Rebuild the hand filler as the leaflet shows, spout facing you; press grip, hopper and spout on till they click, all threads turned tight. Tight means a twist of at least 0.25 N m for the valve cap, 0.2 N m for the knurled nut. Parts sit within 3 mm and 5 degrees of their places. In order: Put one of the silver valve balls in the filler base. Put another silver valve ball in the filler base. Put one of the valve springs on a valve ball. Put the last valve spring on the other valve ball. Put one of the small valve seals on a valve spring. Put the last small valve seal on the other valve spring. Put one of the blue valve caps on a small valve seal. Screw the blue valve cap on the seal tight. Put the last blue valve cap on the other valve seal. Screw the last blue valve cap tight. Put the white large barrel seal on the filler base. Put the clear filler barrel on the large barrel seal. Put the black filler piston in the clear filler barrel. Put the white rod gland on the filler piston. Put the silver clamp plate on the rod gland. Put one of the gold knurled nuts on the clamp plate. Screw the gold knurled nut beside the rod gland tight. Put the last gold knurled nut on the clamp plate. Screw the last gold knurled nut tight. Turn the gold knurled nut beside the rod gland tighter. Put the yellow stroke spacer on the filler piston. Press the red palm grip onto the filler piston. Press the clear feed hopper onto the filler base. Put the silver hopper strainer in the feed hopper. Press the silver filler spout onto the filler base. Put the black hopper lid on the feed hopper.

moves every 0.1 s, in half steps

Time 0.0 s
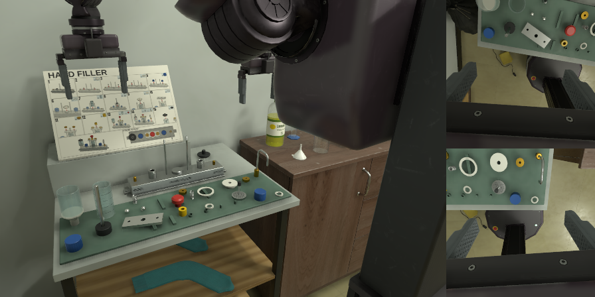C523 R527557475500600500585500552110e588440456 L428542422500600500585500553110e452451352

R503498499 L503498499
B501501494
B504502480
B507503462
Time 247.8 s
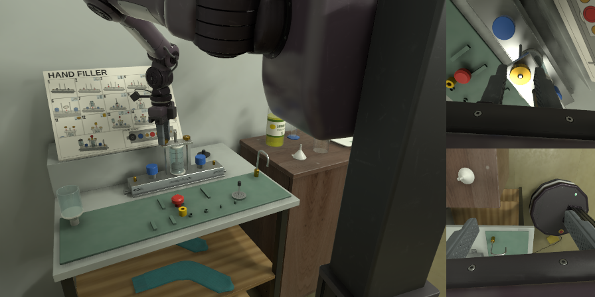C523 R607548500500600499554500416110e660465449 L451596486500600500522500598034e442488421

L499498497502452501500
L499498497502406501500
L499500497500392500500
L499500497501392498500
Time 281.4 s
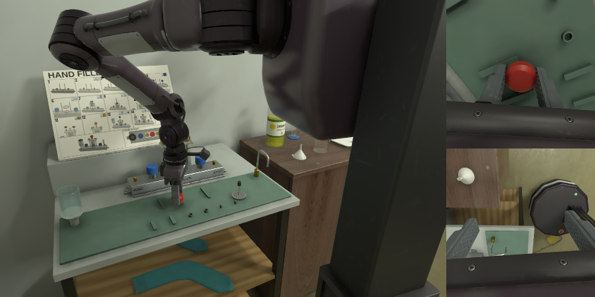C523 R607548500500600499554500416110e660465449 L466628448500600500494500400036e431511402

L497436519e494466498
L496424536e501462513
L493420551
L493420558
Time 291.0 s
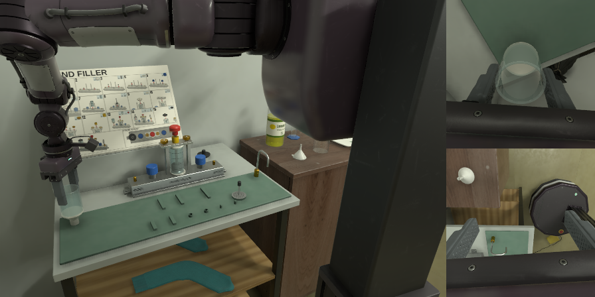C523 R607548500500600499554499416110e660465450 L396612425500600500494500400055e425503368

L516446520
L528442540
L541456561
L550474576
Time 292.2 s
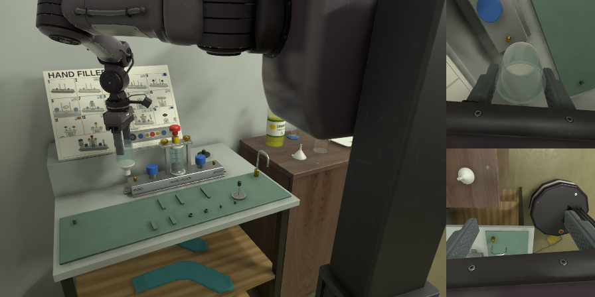C523 R607548500500600499554500416110e660465450 L424596469500600500494500400055e429499400

L522518532
L509522508
L502514497
L499502497
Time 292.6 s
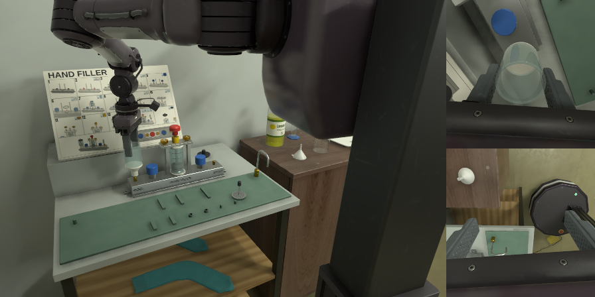C523 R607548500500600499554500416110e660465449 L427600473500600500494500400055e431501405

hold
L501498498
hold
L501504498
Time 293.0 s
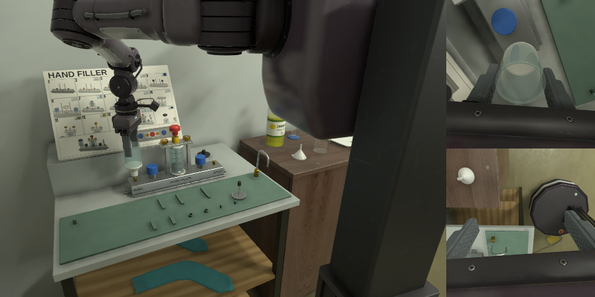C523 R607548500500600499554500416110e660465450 L427600473500600500494500400055e431501405

L501510498
L502514497
L502514497502500501500
L501514498
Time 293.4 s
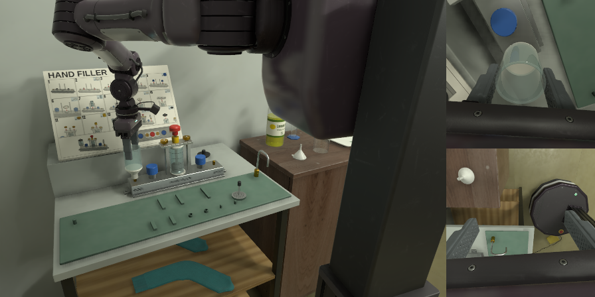C523 R607548500500600499554500416110e660465450 L427603473500600500494500400055e432503406

L501514498
L501514498
L502514497
L502516497
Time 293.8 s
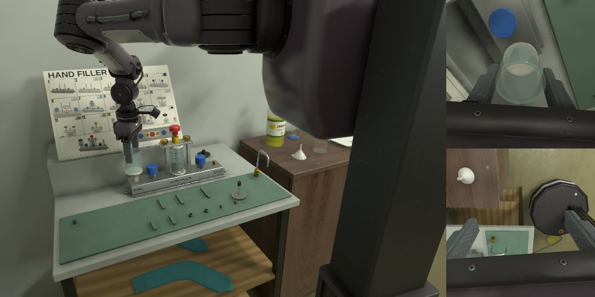C523 R607548500500600499554500416110e660465450 L427605473500600500494500400055e432504406

L501522498
hold
hold
L501512498
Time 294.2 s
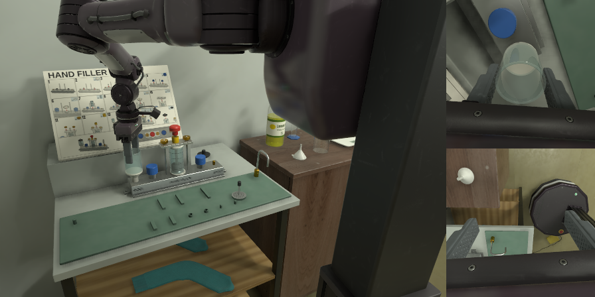C523 R607548500500600499554500416110e660465450 L427606473500600500494500400055e432504407

L502504497
L502498497
L501492498e501490506
hold
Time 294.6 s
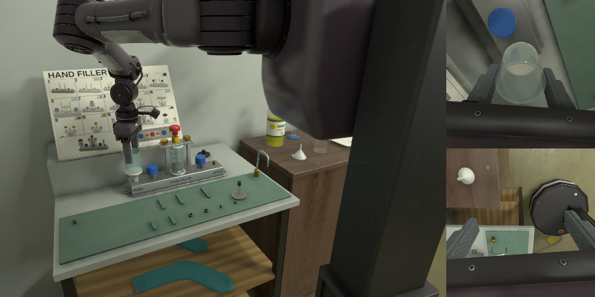C523 R607548500500600499554499416110e660465450 L426606473500600500494500400055e432503406

hold
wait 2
L503494499
L503496499500500500511
hold
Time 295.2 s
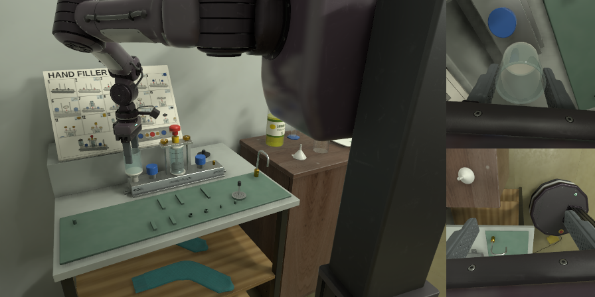C523 R607548500500600499554500416110e660466449 L426606473500600500494500400055e432503406

hold
L504498498
L503500495
hold
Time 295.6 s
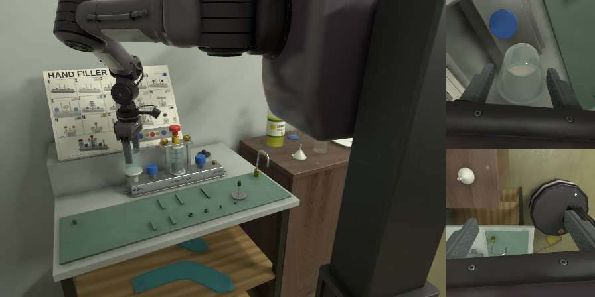C523 R607548500500600499554500416110e660466449 L427605474500600500494500400066e432503406

hold
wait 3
L499500497
L498500496
hold
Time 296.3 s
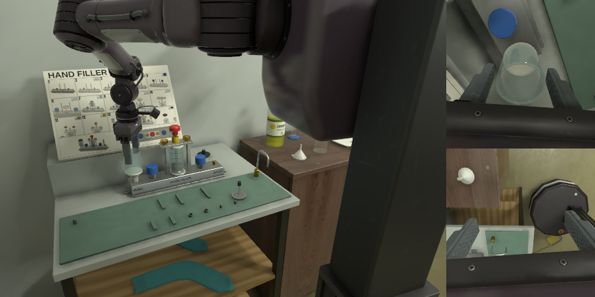C523 R607548500500600499554500416110e660466449 L426606473500600500494500400066e432503406

hold
hold
L502478497
L505456496500500500460
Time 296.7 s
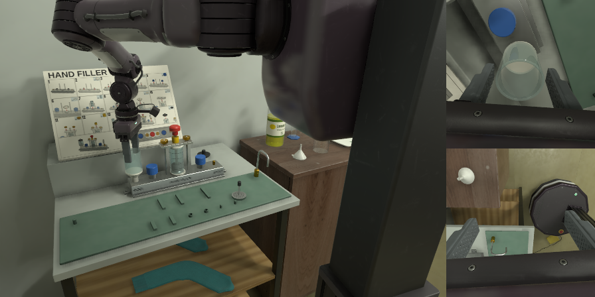C523 R607548500500600499554500416110e660466449 L426603473500600500494500400066e432502406

L519438496
L542430491
L568442487
L589464485
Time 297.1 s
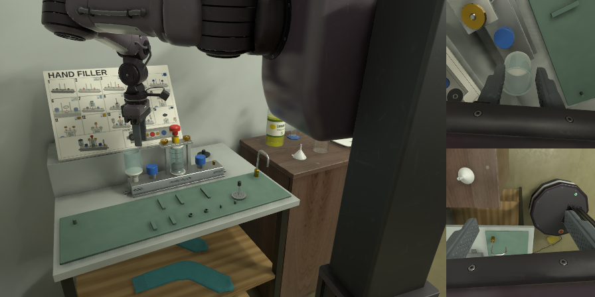C523 R607548500500600499554500416110e660466449 L438590471500600501494501400031e430498401

L599482484e505482511
L599492484e510478521
L598510483
L596524482
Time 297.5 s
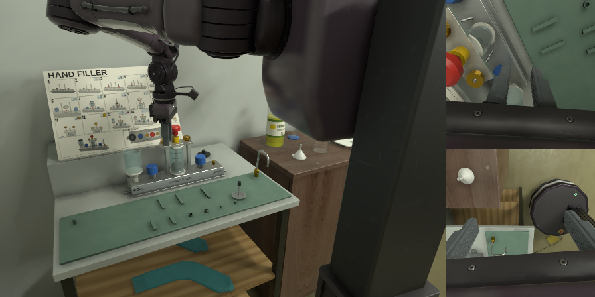C523 R607548500500600499554500416110e660466449 L459591468500600500494500400026e431495404

L595532483
L594534485
L595536483
L593536482e531516551
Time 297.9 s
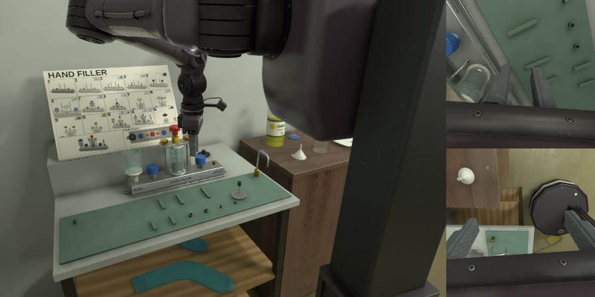C523 R607548500500600499554500416110e660466449 L480598465500600500494500400026e435499413

L592536484
L592534484
L593536482
L590534483
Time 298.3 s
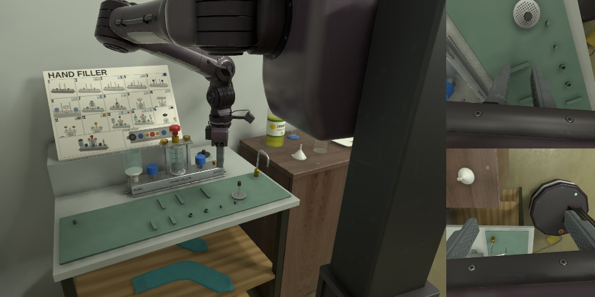C523 R607548500500600499554500416110e660465450 L501607462500600500494500400026e444505425

L582532485
L568532487
L542528491
L518524495
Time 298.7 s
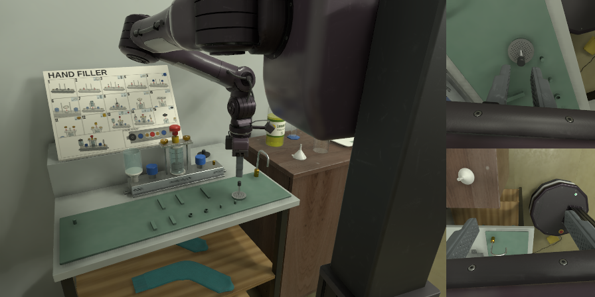C523 R608548500500600499554500416110e660465449 L514613460500600500494500400026e453511433

L503514495
hold
hold
hold
